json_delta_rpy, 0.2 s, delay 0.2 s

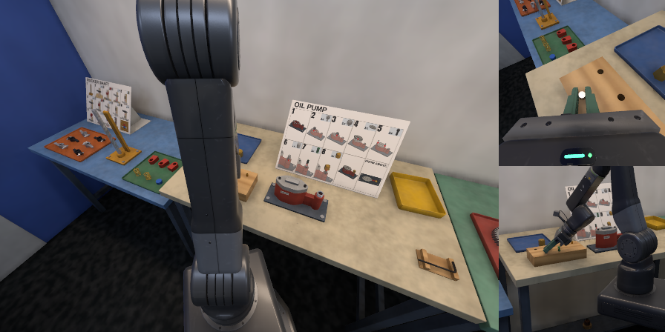R 467 11 925, 66 32 -68, 44 -90 0, 12. Camera -90 -21 1477, 70 -18 -69, -25 -97 0

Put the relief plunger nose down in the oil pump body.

{"arm": {"position": {"x": -4.7, "y": -6.8, "z": 29.8}, "rotation": {"roll": 0.0, "pitch": -0.4, "yaw": -1.2}, "grip": 0.00}}
